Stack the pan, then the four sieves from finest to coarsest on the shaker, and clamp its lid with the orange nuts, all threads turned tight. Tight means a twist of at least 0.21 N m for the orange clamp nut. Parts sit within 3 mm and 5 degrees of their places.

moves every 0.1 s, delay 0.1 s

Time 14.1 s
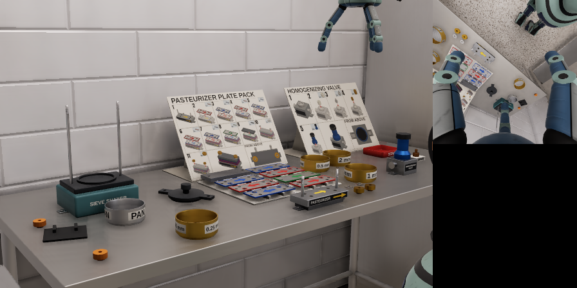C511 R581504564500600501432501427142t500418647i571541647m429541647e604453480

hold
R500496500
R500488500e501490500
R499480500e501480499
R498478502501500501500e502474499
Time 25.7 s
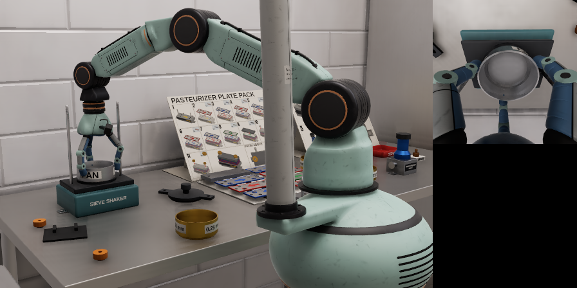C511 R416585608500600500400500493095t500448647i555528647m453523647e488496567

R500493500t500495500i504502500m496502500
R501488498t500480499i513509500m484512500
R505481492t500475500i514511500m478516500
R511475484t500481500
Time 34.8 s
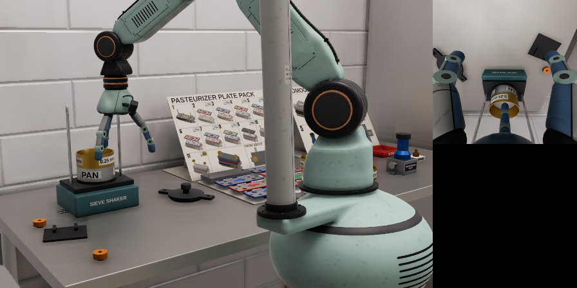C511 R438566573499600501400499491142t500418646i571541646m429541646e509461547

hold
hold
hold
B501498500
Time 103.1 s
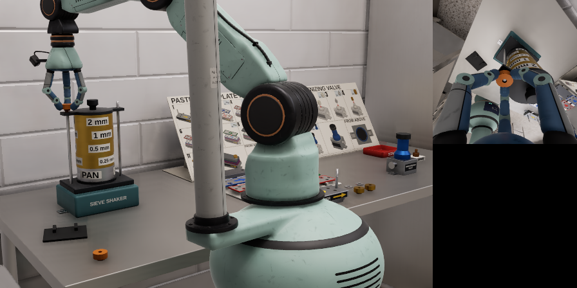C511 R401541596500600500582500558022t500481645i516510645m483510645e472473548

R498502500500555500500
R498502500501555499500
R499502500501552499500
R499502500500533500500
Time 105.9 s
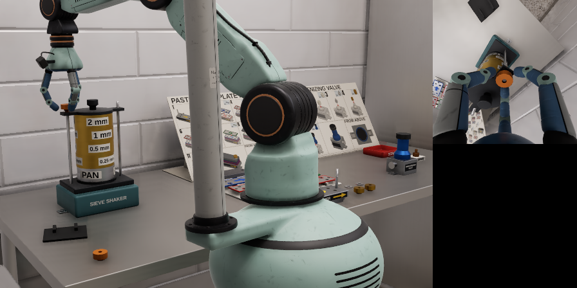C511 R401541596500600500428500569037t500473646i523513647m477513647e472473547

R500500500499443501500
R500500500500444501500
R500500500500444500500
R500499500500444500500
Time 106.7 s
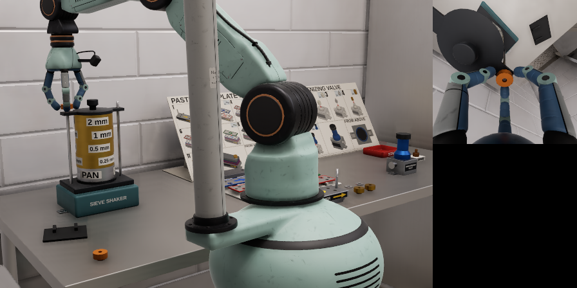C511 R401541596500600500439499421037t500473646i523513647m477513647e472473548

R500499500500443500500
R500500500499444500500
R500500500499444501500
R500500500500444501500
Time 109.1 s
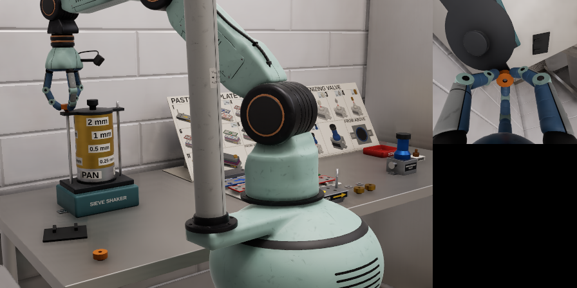C511 R401541596500600500447500415022t500481645i518507646m484510646e472473548

R500499499501555500500i460483469
R499499500500555500500m534477470
R499499500500556500500
R499499500500555499500
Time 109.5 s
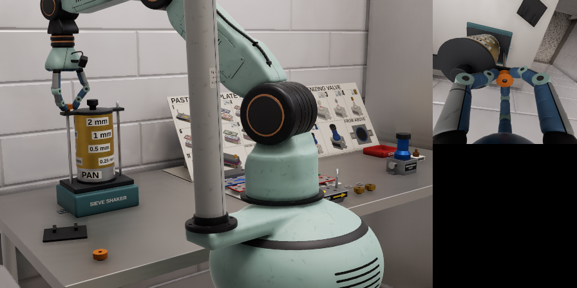C511 R401541596500600500402500481022t500480645i518507646m484510645e472472548

R499499500500557499500i461485469
R500499500501557500500
R500499500501555500500
R500499500500556500500
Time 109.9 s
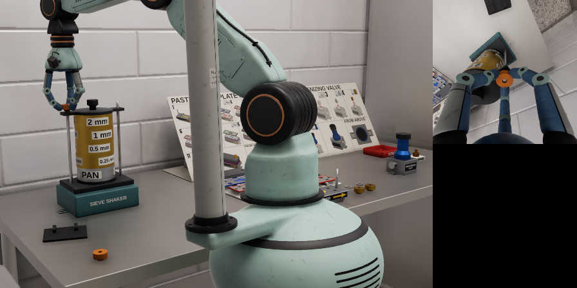C511 R401541596500600500420500560022t500481645i517508646m483509646e472472548

R500499500500556499500
R500499500500555499500
R500499500501556500500
R500499500501557500500
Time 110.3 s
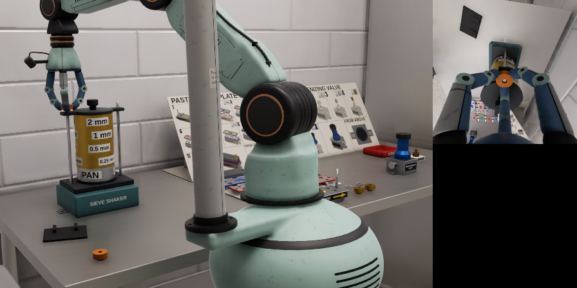C511 R401542596500600500491500600022t500481645i516508646m483509646e472473548

R500499499500557499500
R500499500500556499500
R500499499500555500500
R500499499501556500500
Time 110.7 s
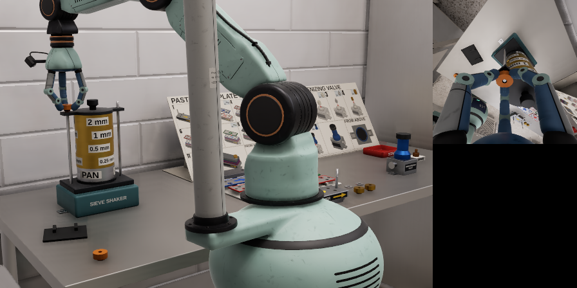C511 R401542596500600500568500573022t500481645i516508646m483509646e472473548

R500499499501556500500
R500499499500556500500
R500499499500555500500i461484470m536478469
R500499499500552499500
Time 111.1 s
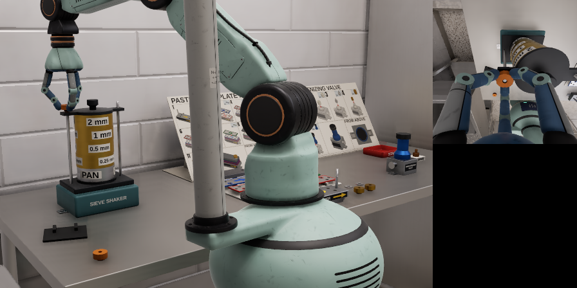C511 R401542596500600500600500499022t500481645i516508646m483510646e472472548

R500499499500532499500
R499499499500512500500
hold
hold
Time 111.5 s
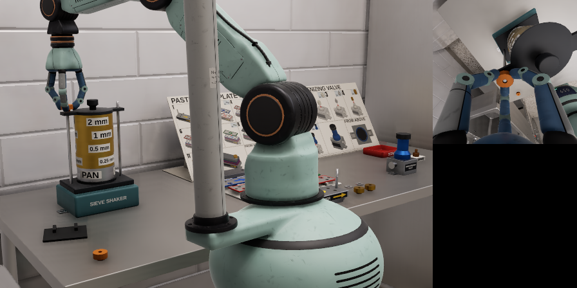C511 R401542596500600500592500460022t500481645i516509646m483510646e472473548

R500499499500498500500t500522488i468487479m529482479
R500499499500496500500t500508497i488495495m511493495
R500499499500495500500t500499500i501500500m499500500
R500499499500492500500t500497500i503501500m498502500
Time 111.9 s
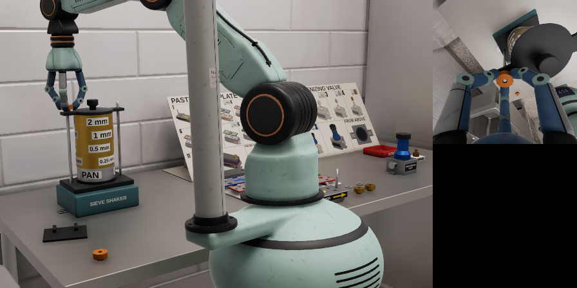C511 R401541596500600500593500463024t500480645i517509646m482510646e472473548

R500500499500474501500t500496499i503502499m497502499
R500500499500455501500
R500500500499446500500t500499500
R500500500499445500500t500501500i501500500m499501500
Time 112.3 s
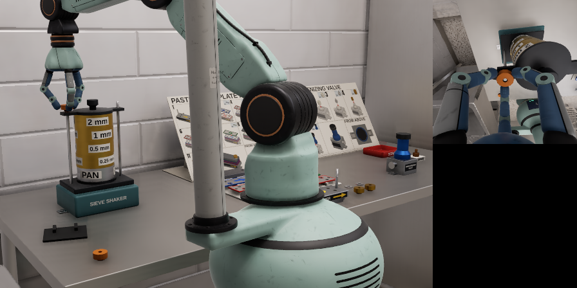C511 R401541596500600500600500509031t500476645i520511646m479512646e473472547

R500501500500444501500
R500500500500444501500i502501500
R500500500499444500500t500498501i502502501m499501501
R500500500499443500500t500497501m498501501
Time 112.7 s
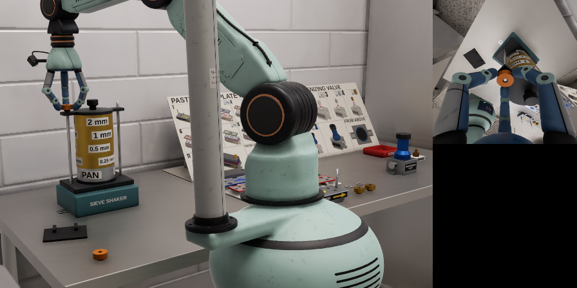C511 R401541596500600500561500579032t500477645i522512646m479512646e473472547

R500500500500444500500
R500500500500444501500t500498501i501501500
R500500500499444501500
R500500501499444500500
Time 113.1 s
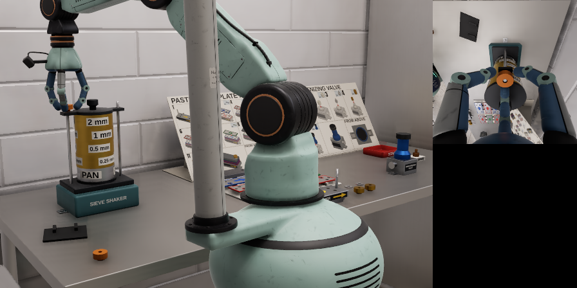C511 R401541596500600500481500598037t500474646i523513647m477513646e472472547

R500500500500445500500
R500500500500444500500
R500499500500444500500
R500500500499444500500
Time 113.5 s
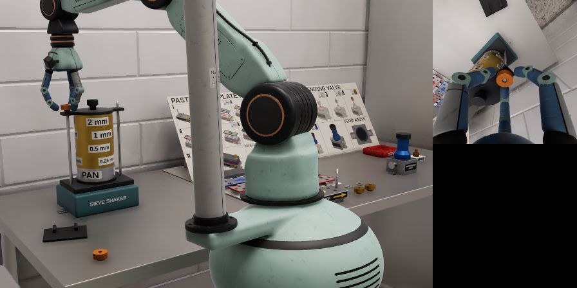C511 R401541596500600500415500552037t500473647i523514646m477513646e472472547

R500500500499444501500
R500500500499444501500
R500500500500445500500
R500500500500444500500
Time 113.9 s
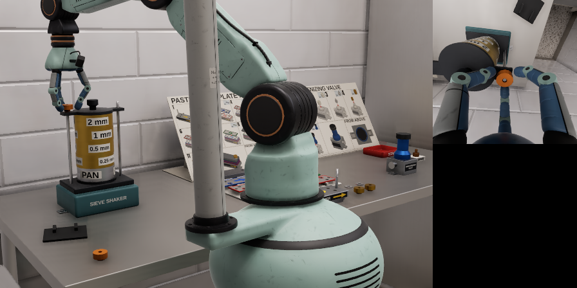C511 R401541596500600500404500471037t500473647i523514646m477513646e472472548

R500500500500444500500
R500500500500444501500
R500500500499444501500
R500500500499444500500
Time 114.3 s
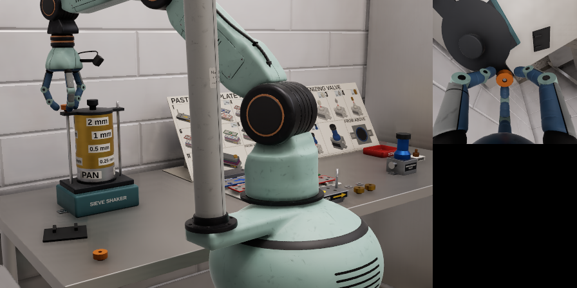C511 R401541596500600500457500410037t500473647i523514646m477513646e472472547

R500500500500444500500
R500500500500444501500
R500500500500444501500
R500500500500449500500
